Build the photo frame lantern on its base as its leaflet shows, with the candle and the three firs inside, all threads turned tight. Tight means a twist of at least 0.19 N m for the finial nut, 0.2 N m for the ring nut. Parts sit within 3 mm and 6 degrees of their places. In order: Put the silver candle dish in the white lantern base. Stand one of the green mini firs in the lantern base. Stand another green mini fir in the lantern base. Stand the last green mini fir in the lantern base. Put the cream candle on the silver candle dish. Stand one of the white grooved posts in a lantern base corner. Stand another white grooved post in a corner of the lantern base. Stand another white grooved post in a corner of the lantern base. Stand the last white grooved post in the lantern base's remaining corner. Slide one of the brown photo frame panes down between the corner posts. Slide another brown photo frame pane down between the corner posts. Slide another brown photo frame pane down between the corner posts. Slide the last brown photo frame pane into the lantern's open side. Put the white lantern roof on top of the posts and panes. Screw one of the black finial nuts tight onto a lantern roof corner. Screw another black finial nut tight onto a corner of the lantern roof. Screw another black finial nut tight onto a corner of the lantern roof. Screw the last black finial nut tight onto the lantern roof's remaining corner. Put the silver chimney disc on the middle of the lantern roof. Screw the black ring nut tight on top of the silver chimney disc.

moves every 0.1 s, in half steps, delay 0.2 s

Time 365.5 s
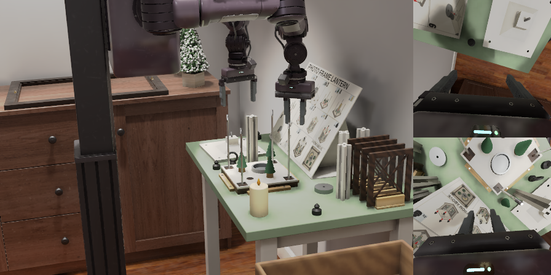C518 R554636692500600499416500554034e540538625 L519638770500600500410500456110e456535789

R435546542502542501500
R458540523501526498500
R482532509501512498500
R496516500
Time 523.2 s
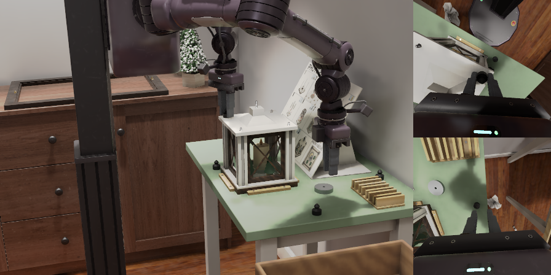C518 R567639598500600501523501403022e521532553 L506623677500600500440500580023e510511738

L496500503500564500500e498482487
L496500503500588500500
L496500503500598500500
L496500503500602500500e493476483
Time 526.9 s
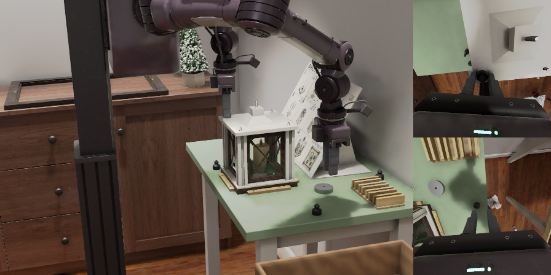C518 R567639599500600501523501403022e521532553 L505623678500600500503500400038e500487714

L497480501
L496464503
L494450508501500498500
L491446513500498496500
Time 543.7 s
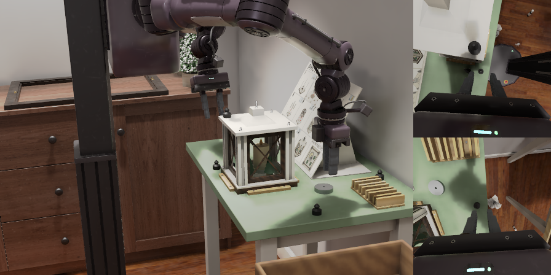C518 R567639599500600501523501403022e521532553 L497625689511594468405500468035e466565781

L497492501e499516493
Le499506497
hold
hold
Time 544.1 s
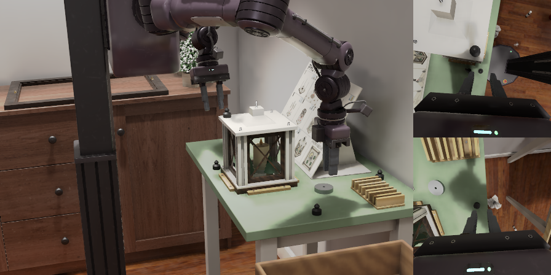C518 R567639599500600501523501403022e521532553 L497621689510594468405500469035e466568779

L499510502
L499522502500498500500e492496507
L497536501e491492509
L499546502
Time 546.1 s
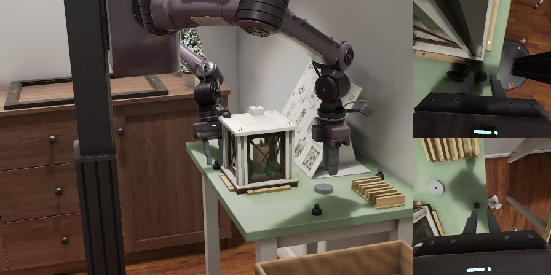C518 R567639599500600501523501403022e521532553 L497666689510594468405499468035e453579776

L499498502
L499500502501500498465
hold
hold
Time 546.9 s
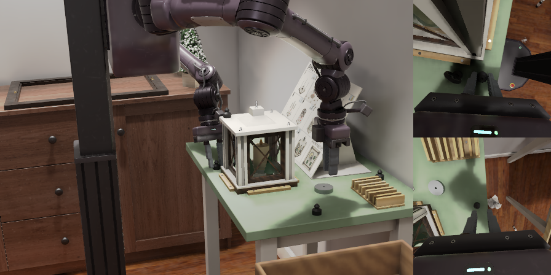C518 R567639599500600501523501403022e521532553 L497668689511594468405500468023e453579776

hold
hold
hold
L500498500
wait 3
L498498499498500499512
hold
hold
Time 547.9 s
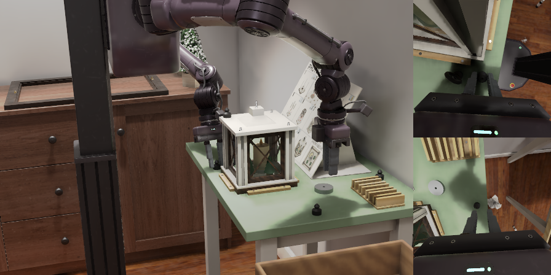C518 R567639599500600501523501403022e521532553 L497667689511594468405500468023e453579776

hold
hold
hold
L497494501
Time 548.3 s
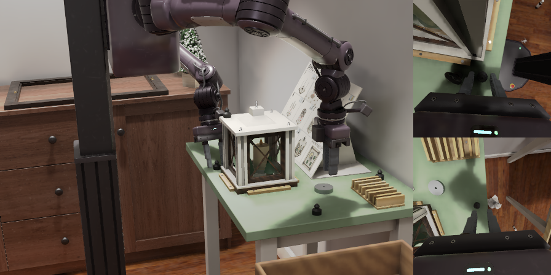C518 R567639599500600501523501403022e521532553 L497667689511594467405500468035e453579776

L497484501
L499470502
L499458502
L497450501
L497446501
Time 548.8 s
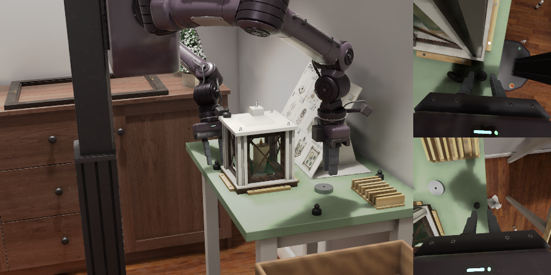C518 R567639599500600501523501403022e521532553 L497663689511594467405500468035e453577777

L497446501
L498448499
L498448499
L498448499501502503500
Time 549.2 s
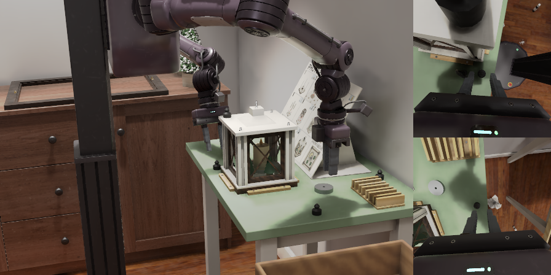C518 R567639599500600501523501403022e521532553 L497651689511594467405500468035e455574779

L498448499
L498446499500500500500
L497448501
L497448501
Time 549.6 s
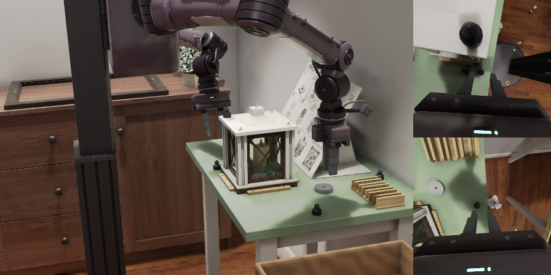C518 R567639599500600501523501403022e521532553 L497639689510594468405500468035e459572779

L497448501e532474503
L497448501e537462508
L498454499e529474504
L498466499e514502494
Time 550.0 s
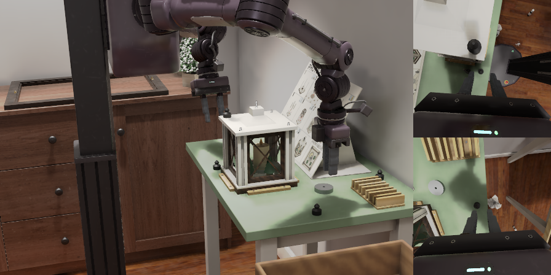C518 R567639599500600501523501403022e521532553 L497627689511594468405500468035e465566780

L497478501e504514493
hold
L497498501
hold
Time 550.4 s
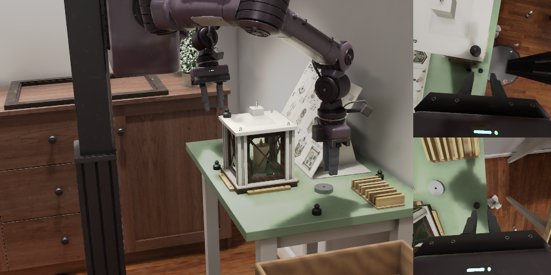C518 R567639599500600501523501403022e521532553 L497621689511594468405500468035e467567780

hold
L501510498
L501522498e496500503
L500536500e490496506
L500546500e486502506
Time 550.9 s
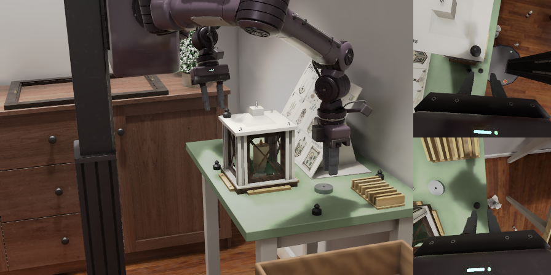C518 R567639599500600501523501403022e521532553 L497622689510594467405500468035e466567779

L497552501
L497552501
L497550501
L499550502e474520498
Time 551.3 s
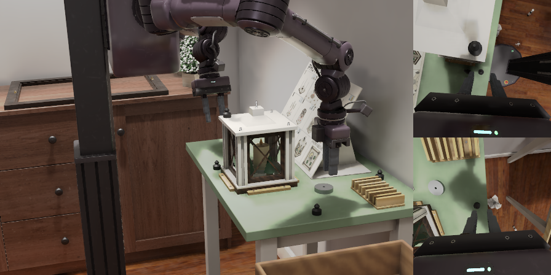C518 R567639599500600501523501403022e521532553 L498633689510594468405500468035e463569780

L499552502e475520496
L497552501
L497550501
L497550501
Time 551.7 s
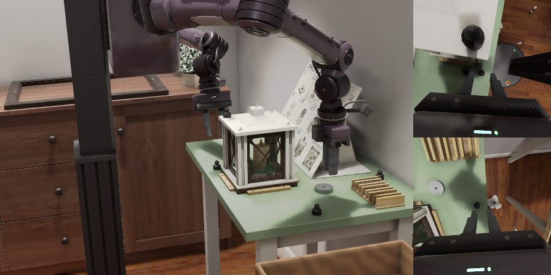C518 R567639599500600501523501403022e521532553 L498645689510594468405499468035e458573779

L499552502
L497552501
L497550501
L497548501
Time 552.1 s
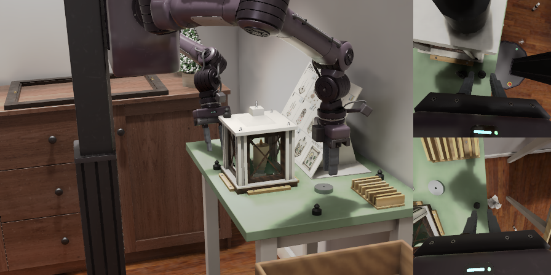C518 R567639599500600501523501403022e521532553 L498657689510594468405500468035e455577777

L497540501
L497528501
L497512501
L497502501
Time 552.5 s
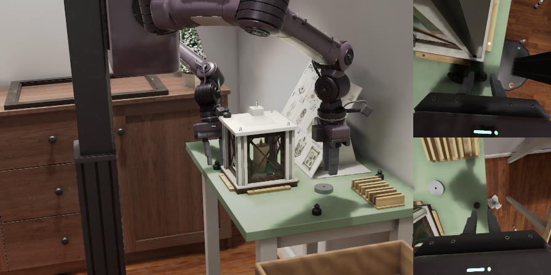C518 R567639599500600501523501403022e521532553 L497667689510594468405500468035e454579776

hold
L500500500500500500465
hold
hold
L497498501
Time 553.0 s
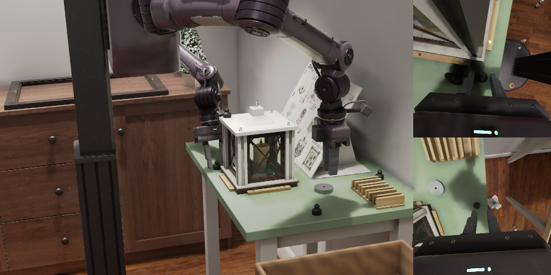C518 R567639599500600501523501403022e521532553 L497668689510594468405500468035e454579775

hold
hold
hold
hold
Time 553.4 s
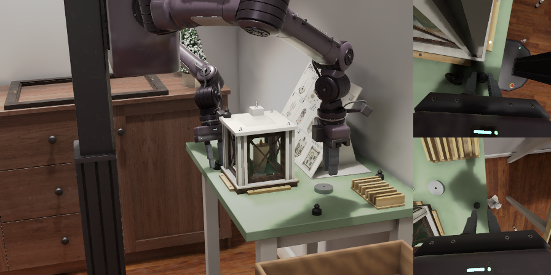C518 R567639599500600501523501403022e521532553 L497668689510594468405499468023e454579775

L497498501500500500512
hold
hold
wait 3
L499494502
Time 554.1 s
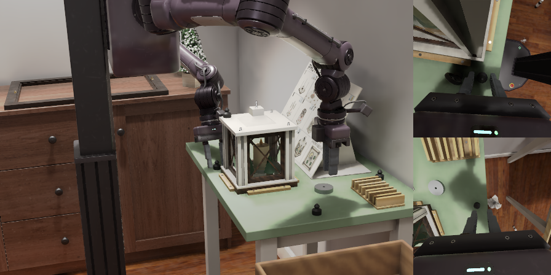C518 R567639599500600501523501403022e521532553 L497667689510594468405499468035e454579775

L499484502
L498470499
L498456499
L497450501
L497448501
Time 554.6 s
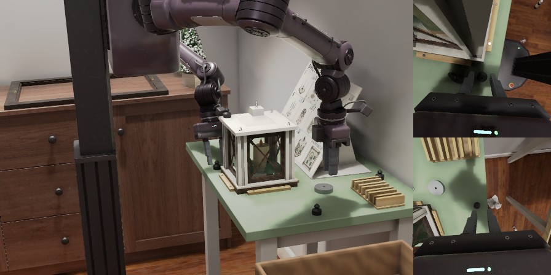C518 R567639599500600501523501403022e521532553 L497663689510594468405499468035e454578777

L497448501
L497448501
L497446501
L497446501
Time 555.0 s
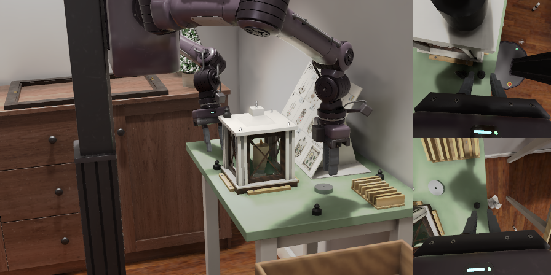C518 R567639599500600501523501403022e521532553 L497651689511594468405500468035e456575778

L497448501
L497448501
L497448501e525482504
L498448499e531478505
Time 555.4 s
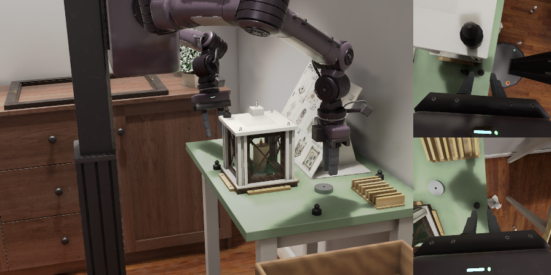C518 R567639599500600501523501403022e521532553 L497639689511594468405500468035e459572779

L498448499e533474506
L497448501e533466506
L497454501e527474505
L497464501e513498498
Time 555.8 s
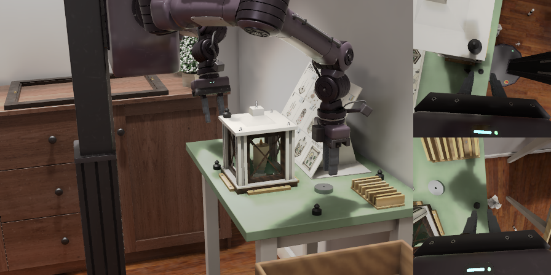C518 R567639599500600501523501403022e521532553 L497627689511594468405500468035e466565781

L497478501e503510495
L497492501e502508496
hold
hold
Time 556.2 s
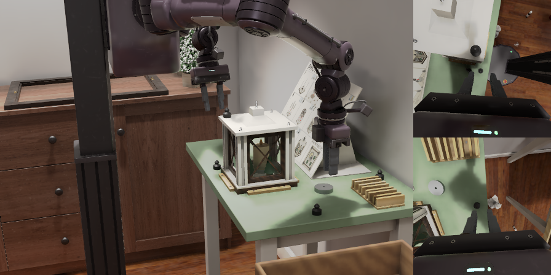C518 R567639599500600501523501403022e521532553 L497621690510594468405500468035e467565780

hold
L498510499
L501522498e495500504
L501536498498500499500e490494506
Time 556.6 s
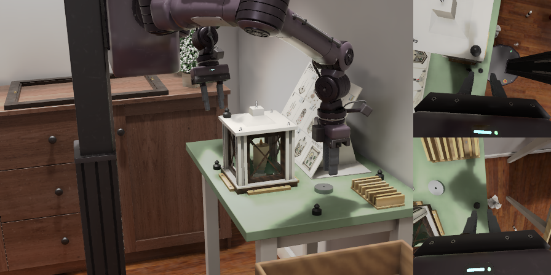C518 R567639599500600501523501403022e521532553 L497622689510594468405499468035e467566780

L500546500
L497550501
L497550501
L497550501
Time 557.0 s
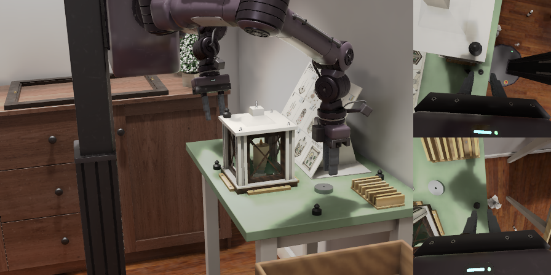C518 R567639599500600501523501403022e521532553 L497632689510594467405499468035e464567780

L497552501
L499552502
L499552502
L497550501
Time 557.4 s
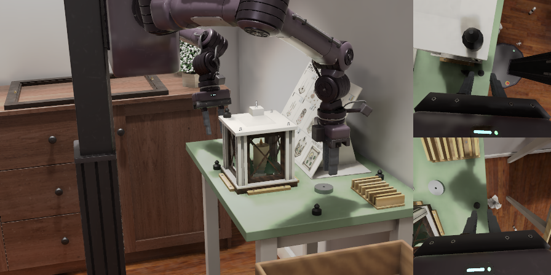C518 R567639599500600501523501403022e521532553 L498643689510594467405499468035e460571780

L496550503501500498500
L497550501
L497550501
L497550501
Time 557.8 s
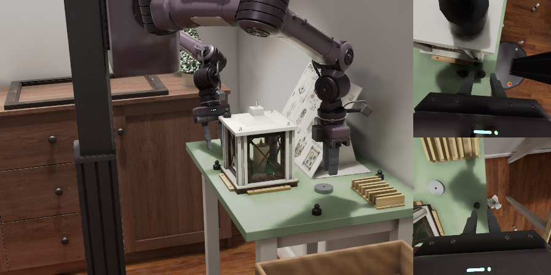C518 R567639599500600501523501403022e521532553 L497655689511594468405500468035e457574778

L499548502
L497540501
L497528501
L497514501
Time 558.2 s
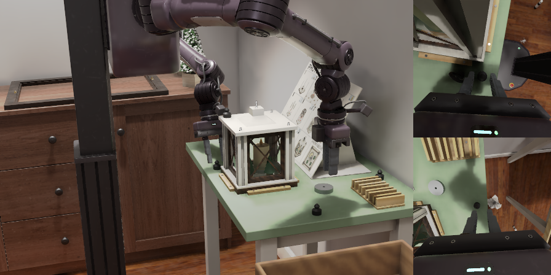C518 R567639599500600501523501403022e521532553 L497666689511594468405500468035e456577777

hold
hold
L498498499500500500465
hold
L499498502
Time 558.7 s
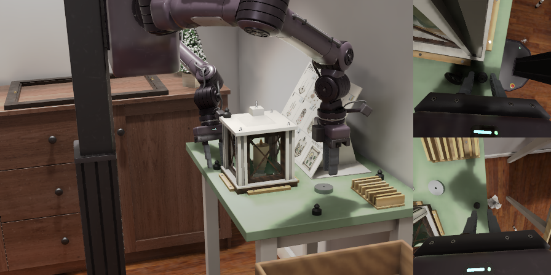C518 R567639599500600501523501403022e521532553 L497668689511594467405500468035e456578776

hold
hold
hold
hold
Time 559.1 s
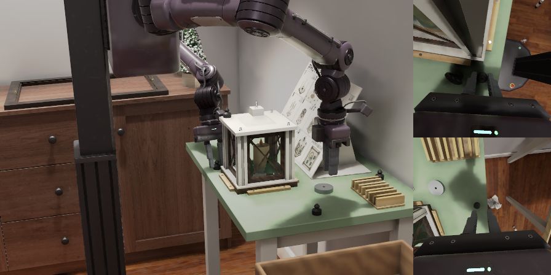C518 R567639599500600501523501403022e521532553 L497667689511594468405500468023e456578776

hold
L498482499
L500462500
L504436505500498500500
L507414508500494500500
L520404517500486500500
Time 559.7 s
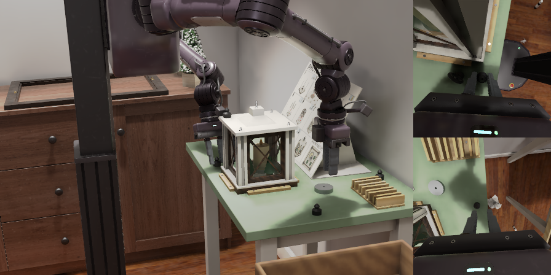C518 R567639599500600501523501403022e521532553 L498662689511594467405500468023e456575778

L536406526500480500500
L548412530499474502500
L555416529499468502500
L559422522500466500500
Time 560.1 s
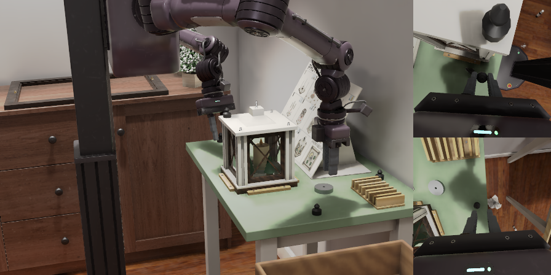C518 R567639599500600501523501403022e521532553 L504641694515594469410500457023e459568781

L560430516500466500500e550474495
L560438507500464500500e564464491
L557444499500464500500e572458484
L556448489500464500500e577454477
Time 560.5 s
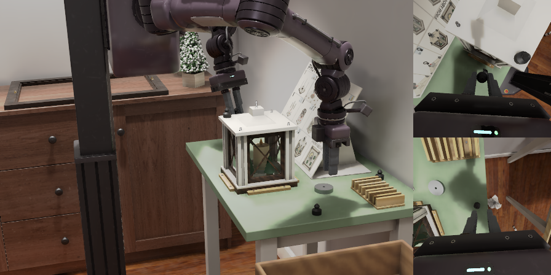C518 R567639599500600501523501403022e521532553 L517624698523594474424500435023e469562781

L556452480500462500500e582454469
L554458470500462500500e585452459
L551464463500464500500e582446451
L545476458500468500500e575446443
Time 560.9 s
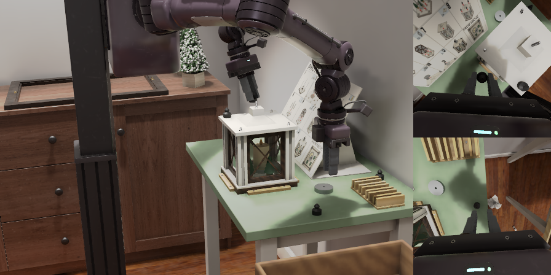C518 R567639599500600501523501403022e521532553 L530614695529594481446500416023e487552774

L536490458500472500500e563452445
L521504473501482498500e539468464
L507514490499492497500e513490489
L499512502498498499500e500500500
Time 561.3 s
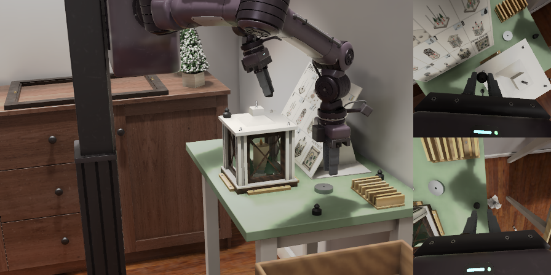C518 R567639598500600501523501403022e521532553 L540610686532594489466500406023e500541764

hold
hold
hold
L496504498
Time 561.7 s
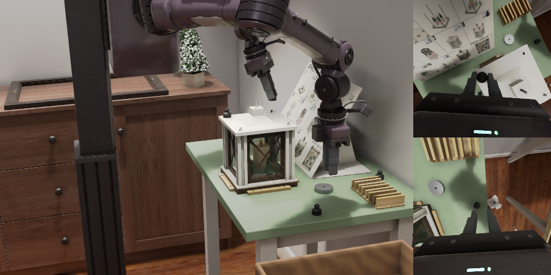C518 R567639599500600501523501403022e521532553 L541612686533594489468500405023e500541764

L496510500e501496498
L496514503500498500500e502492501
L498514504e501494498
L496516503e501498503
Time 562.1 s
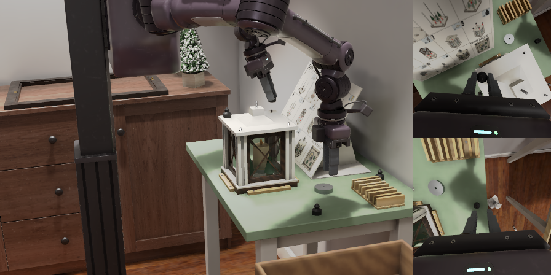C518 R567639598500600501523501403022e521532553 L541614685532594489468500405023e501540764

L496516503
L497516501
L497516501
L497514501
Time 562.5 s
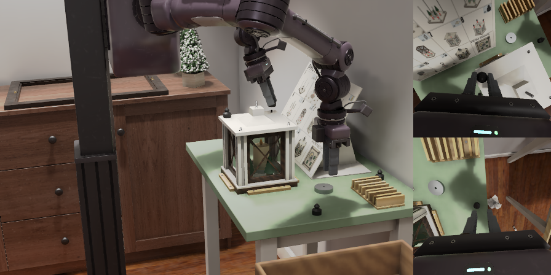C518 R567639598500600501523501403022e521532553 L541618686533594489469500405023e501541763

L496512503
L497508501
hold
hold
